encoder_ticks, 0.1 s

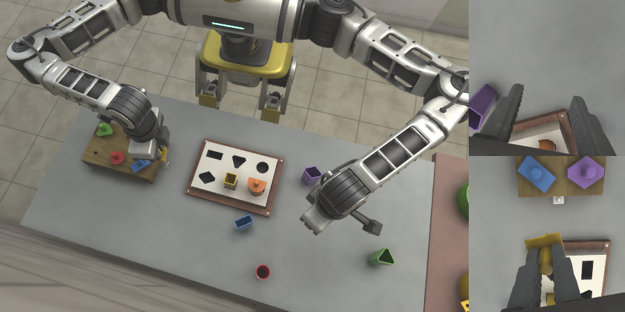R joints 91 35 -80 111 -85 100 -24, 393 -108 173, 0 -1 -100, -99 -17 0, 12. L joints 104 59 -103 100 -83 88 -83, 447 295 145, 0 0 -100, 84 -55 0, 48. Torso joints 389. Base. Camera 635 169 895, -35 -12 -93, -25 97 -3
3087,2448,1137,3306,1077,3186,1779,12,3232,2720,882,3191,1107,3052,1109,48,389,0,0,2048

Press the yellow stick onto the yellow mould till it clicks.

3092,2343,1128,3257,1071,3174,1874,7,3231,2758,877,3113,1100,3062,915,48,390,0,0,2048
